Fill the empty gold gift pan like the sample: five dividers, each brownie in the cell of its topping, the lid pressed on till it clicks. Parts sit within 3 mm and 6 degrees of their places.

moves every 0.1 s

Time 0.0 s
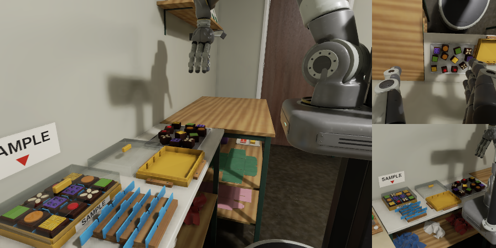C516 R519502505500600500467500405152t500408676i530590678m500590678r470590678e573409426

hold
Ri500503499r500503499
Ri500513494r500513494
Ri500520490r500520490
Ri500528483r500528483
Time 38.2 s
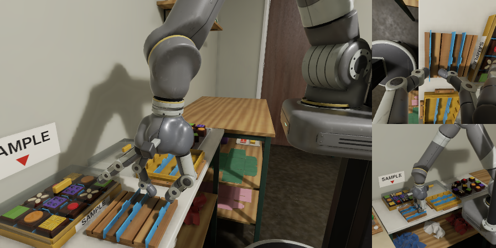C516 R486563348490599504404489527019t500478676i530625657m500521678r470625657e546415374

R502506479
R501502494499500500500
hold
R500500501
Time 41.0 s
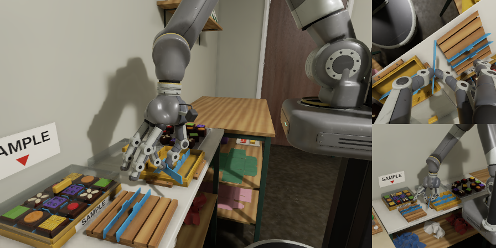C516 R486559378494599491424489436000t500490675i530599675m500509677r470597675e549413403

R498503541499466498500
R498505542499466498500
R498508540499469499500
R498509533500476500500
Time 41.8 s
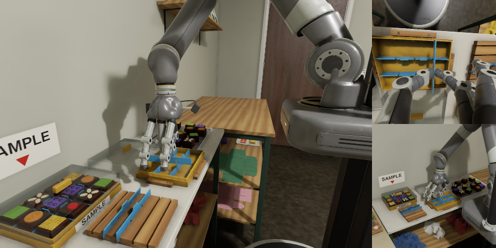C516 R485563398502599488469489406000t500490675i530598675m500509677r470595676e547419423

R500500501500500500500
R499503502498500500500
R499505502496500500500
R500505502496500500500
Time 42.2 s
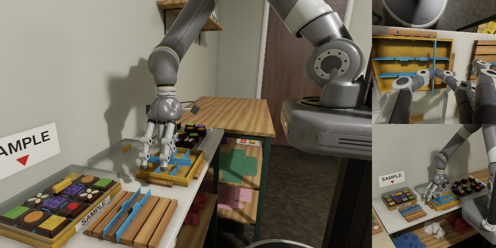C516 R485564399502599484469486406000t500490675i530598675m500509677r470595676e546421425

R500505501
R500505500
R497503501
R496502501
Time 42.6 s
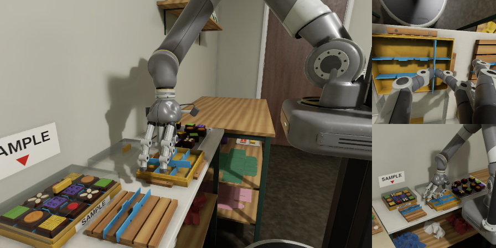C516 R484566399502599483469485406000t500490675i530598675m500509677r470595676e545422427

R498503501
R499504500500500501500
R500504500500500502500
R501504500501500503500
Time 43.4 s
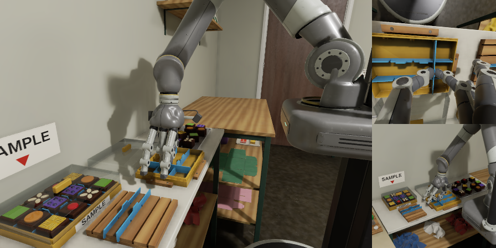C516 R485570399497599485470485406000t500490675i530598675m500509677r470595676e545422426

R501505500
R501504500
hold
R500501500
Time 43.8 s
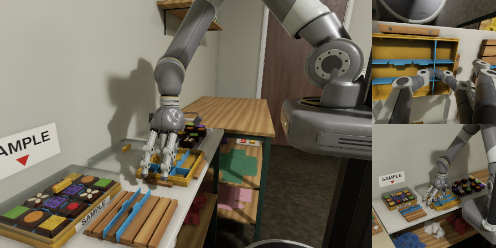C516 R485571399497599485470484406000t500490675i530598675m500509677r470595676e544423427

hold
hold
Rt500509496m500486494
R500501500t500503499m500496498
Rt500499500m500501500
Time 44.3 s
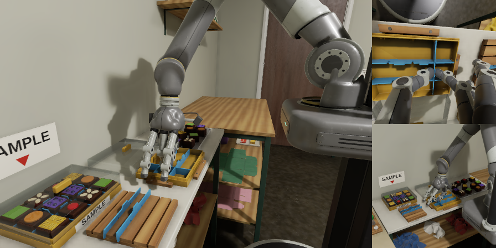C516 R485571399497599485470484406000t500489675i530598675m500511677r470595676e544423427

R500500500t500497500m500502500
R500499500t500496500m500503500
R500497500t500495500i500502499m500504500r500502499
R500490500t500490500i500514492m500508500r500514492
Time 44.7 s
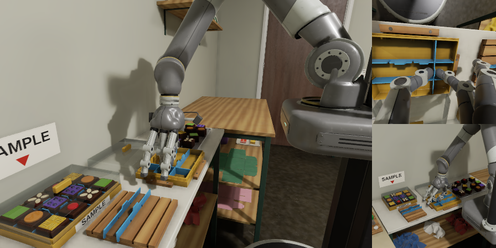C516 R485570399497599485470484406006t500485675i530599675m500514678r470596675e544423427

R499482497500498500500i500516490r500517491
R492478482500484500500i500515490r500521487
R485478466500469500500i500512491r500516489
R481484456500459500500i500511491r500512491
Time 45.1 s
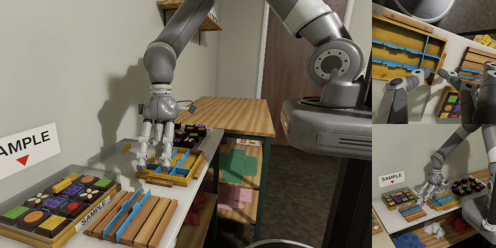C516 R480561389501599484502484401019t500478675i530618663m500520678r470619662e545421425

R480490452499455500500i500508493
R479495452499454500500i500505495r500503497
R479499454499454500500r500501499
R480503452499453500500i500502499
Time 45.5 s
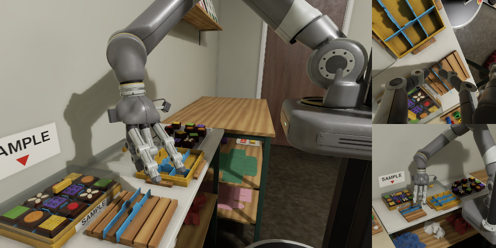C516 R471559368512599488567483427020t500477675i530624657m500520678r470624657e531431422

R480507452499455500500
R482512456500461500500
R485516464500470501500
R492511481499484501500
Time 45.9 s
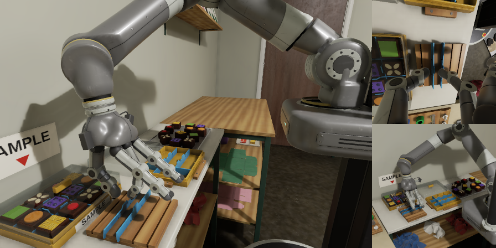C516 R463564351517598496594482472020t500477675i530625657m500520678r470625657e516444411

R498503495499495501500
hold
hold
R500504500t500503500m500497500
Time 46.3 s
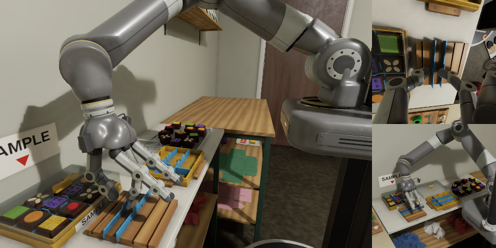C516 R463565351517599495595483474020t500477675i530624657m500520678r470625657e515445410

R500508500m500496500
R500509500t500504501
R500508500t500504500m500496500
R500507500t500504500m500496500
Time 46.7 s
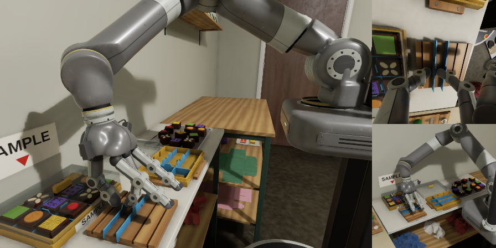C516 R463569350517598495595483473011t500482676i530624657m500516678r470625657e514447410

R500505500t500505500m500496500
Rm500496500
Rt500504500m500496500
Rt500505500m500496500
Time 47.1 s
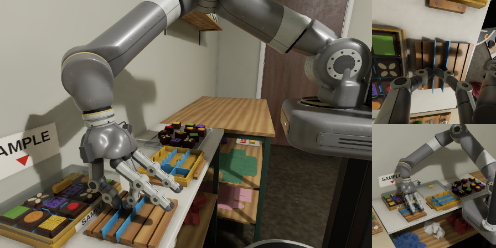C516 R463570350516599495595483473002t500486676i530624657m500511678r470625657e514448410

R500497500m500496500
R500493500t500499500m500499500
R501490500t500504498i500499501m500492496r500498502
R501485500t500509495i500495504m500484492r500493506
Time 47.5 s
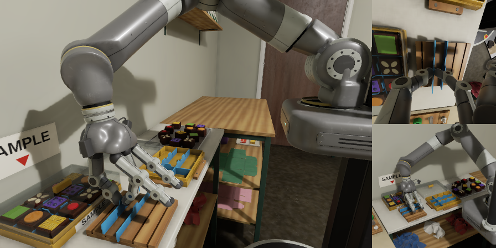C516 R463566350516599495595483474000t500487676i530624658m500509677r470624658e515446410

R501481503500502500500t500514494i500491507m500480490
R506478515501510500500t500513494i500492507r500492506
R512478529501520500500i500492506r500492506
R517481543501531500500i500492506r500492506
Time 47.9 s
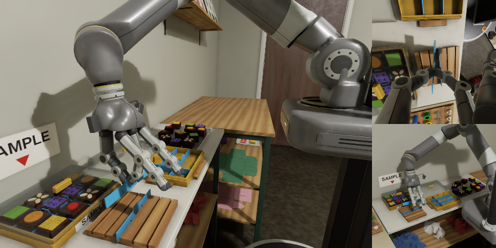C516 R467557359514599493587484453000t500489675i530614666m500508677r470614666e522438414

R520486551502538500500i500492505r500492505e537470527
R521492553502540500500i500492505r500492505
R521496552502541499500i500493504r500492505
R521500552503542499500i500493504r500492505
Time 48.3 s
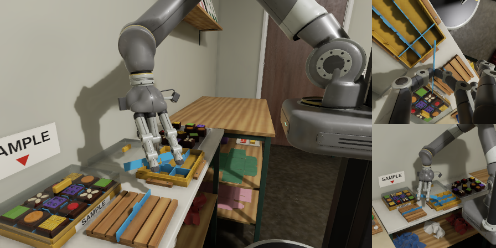C516 R476554380509599489549486414000t500489675i530605671m500508677r470606671e539425423

R521504551503541499500
R522508552502540498500i500495503
R521513551502538498500
R517517542501530498500
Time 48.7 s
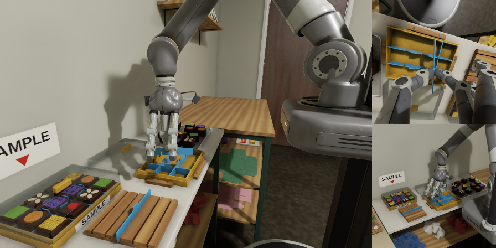C516 R487558405503599488483489402000t500489675i530599675m500508677r470600675e551418426

R512518529501521499500
R506512516501511499500
hold
hold
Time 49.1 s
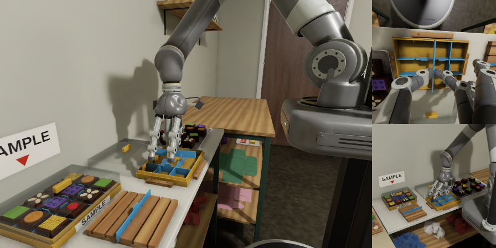C516 R489562411503599488468489406000t500489675i530599675m500508677r470600675e551419428

hold
hold
hold
R500501500
R500503500
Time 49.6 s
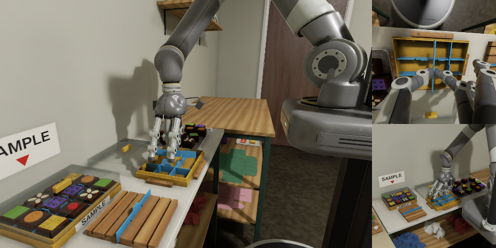C516 R489563410503599488469490406000t500489675i530599675m500508677r470600675e551419428

R499505500
R499506501501500500500
R500506501
R499504501
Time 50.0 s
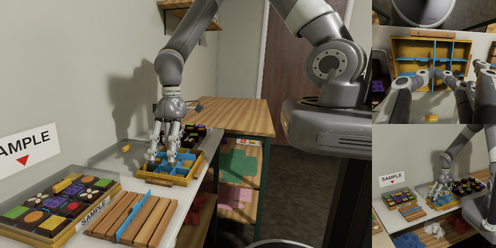C516 R489565411503599489469491405000t500489675i530599675m500508677r470600675e549420428

R496502501
R496502500500500501500
R499503500
R501504500500500502500
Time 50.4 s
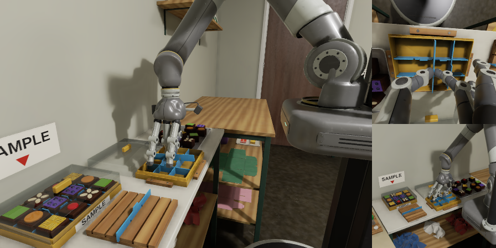C516 R488566411502599489469490405000t500489675i530599675m500508677r470600675e548421429

R501504500501500503500
R501504500501500503500
R501504499501500502500
R502505500501500502500
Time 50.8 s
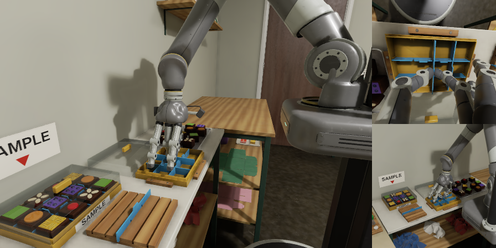C516 R488568411498600490469490405000t500489675i530599675m500508677r470600675e548421428

R502505500
R501505500500500501500
R500505500
R501504500
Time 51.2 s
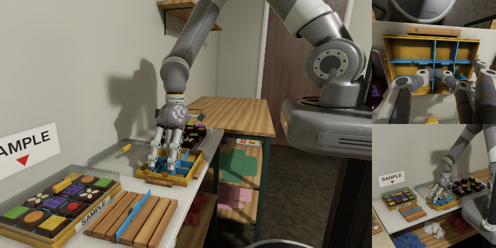C516 R488570411497600491469490405000t500489675i530599675m500508677r470600675e547421428

hold
R500500500
hold
Rt500511495m500483492
Rt500505498m500492497
R500501500t500499500m500501500
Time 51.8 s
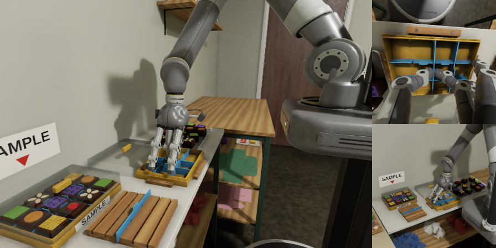C516 R489571411497600491469490405000t500489675i530599675m500509677r470600675e547421428

Rt500498500m500502500
Rt500497500m500503500
R500500500t500496500m500503500
R500498500t500491500i500510494m500508500r500509494
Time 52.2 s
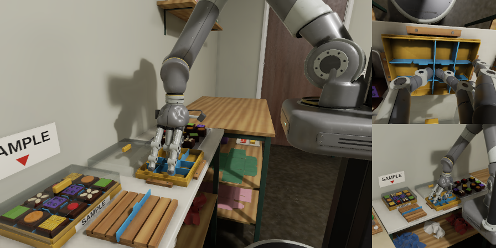C516 R489571411497600491469490405004t500485675i530599675m500513677r470600675e547421428

R500492500i500515491m500508500r500514491
R501484499t500494501i500515490m500506501r500519487
R496479484500490500500i500514490m500503501r500516489
R490477463500475500500i500512491r500511491
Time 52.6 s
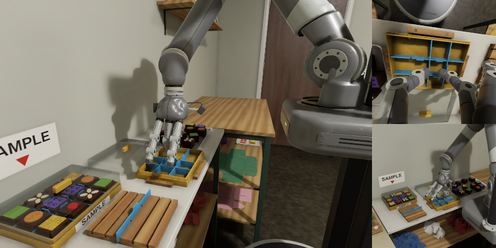C516 R487563406497600490481490402018t500478676i530617663m500520678r470620661e550419426

R485482447500462500500i500509492m500501500r500506495
R484488440500455499500
R484494438500452499500i500504497r500502498
R484498438499452500500
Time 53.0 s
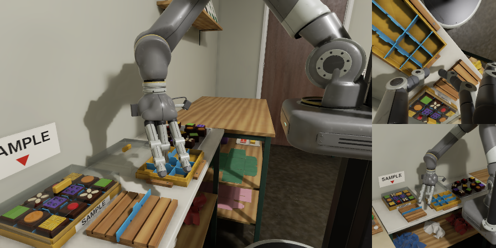C516 R481559383504600491540490409019t500478676i530620661m500520678r470624658e542422422

R484502437499452500500
R483506436500452500500i500502498
R485511443500459500500
R489515453500468500500
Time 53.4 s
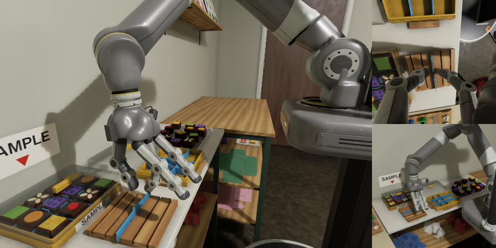C516 R473562353510599497592489463019t500478676i530625656m500520678r470624657e525434413

R493512472499481501500
R497505490
R500500500
hold
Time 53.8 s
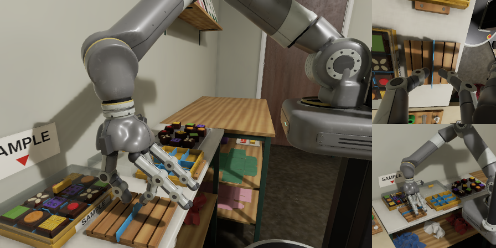C516 R471565348510599497596490473019t500478676i530625656m500520678r470624657e520439409

R500500500500500500500t500502500m500498500
R500504501t500505500m500495500
R500510501t500505500
R500512500t500505500m500495500
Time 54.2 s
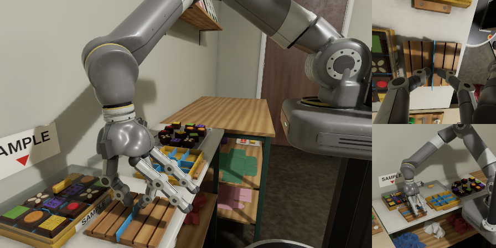C516 R471567348510599497596490473011t500482676i530625656m500516678r470624657e519440409

R500510500t500505500m500495500
R501505500t500505500m500495500
R501502500t500505500m500495500
Rt500505500m500495500
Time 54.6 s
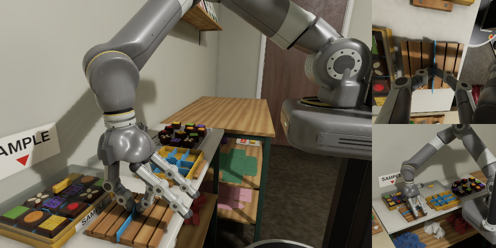C516 R471570348510599497596490473001t500487676i530625656m500511678r470624657e518441408

Rt500501500m500499500
R500499500t500506498i500496503m500491496r500497503
R500498500t500510495i500493506m500483492r500493506
R500494500t500514493i500493506m500479489r500493506
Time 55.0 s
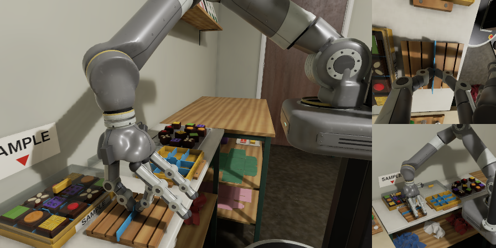C516 R471569348510599497596490473000t500489676i530620660m500509678r470620661e518441408

R500491500i500492506r500492506
R500487500t500514494i500492506m500479490r500492506
R500483501t500513494i500492506r500492506
R503477513500507500500i500492505r500492505
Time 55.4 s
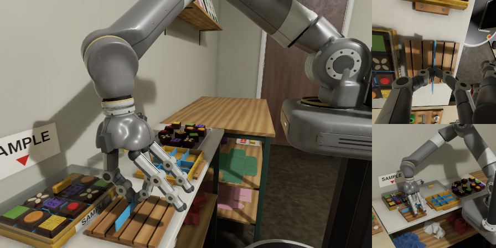C516 R471562349510599497595490472000t500489675i530611667m500509677r470611668e520438409

R508472530501518500500i500492505r500492505
R513474547501528499500i500492505r500492505
R515480558501535499500i500492505r500492505
R516488565501539498500i500492504r500492504e540476525
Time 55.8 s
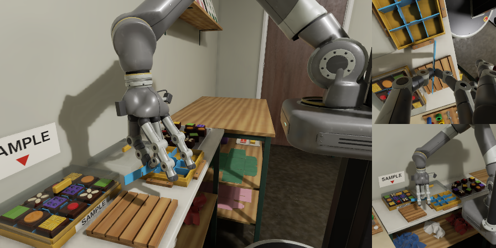C516 R478552371508600494573490432000t500489675i530602673m500509677r470602673e536425417

R518493567501542498500e538480522
R518499566501543498500i500496502
R517503566501543498500i500497501r500497501
R517509565501541498500
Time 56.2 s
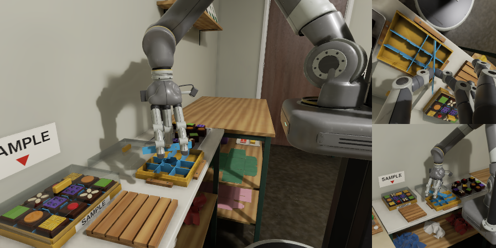C516 R485552397506599491522490403000t500489675i530597676m500509677r470597675e552417425

R517515564500538498500
R514521554500532498500
R511525541500524499500
R506518523501514500500
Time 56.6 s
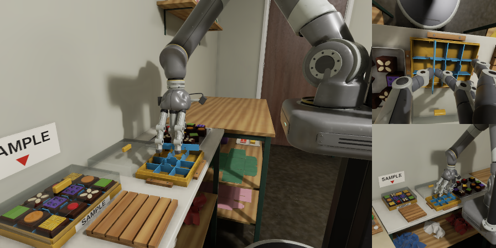C516 R493562422503599487470489405000t500489675i530595676m500509677r470595676e556419432

R502507509501505500500
hold
hold
hold
hold
